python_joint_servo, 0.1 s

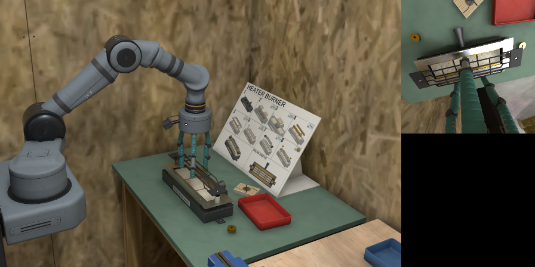R joints -71 79 44 78 -19 69 -57, 548 89 112, 0 0 -100, 50 -87 0, 72. Torso joints 797. Base. Camera -110 -1090 826, 46 79 -40, 87 -49 3
arm.servo_j([-1.236, 1.371, 0.762, 1.353, -0.331, 1.209, -0.987])
arm.gripper.move(0.072)
torso.move(0.797)
base.move(0.000, 0.000, 0.000)

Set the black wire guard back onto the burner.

arm.servo_j([-1.239, 1.374, 0.768, 1.355, -0.328, 1.199, -0.983])
arm.gripper.move(0.063)
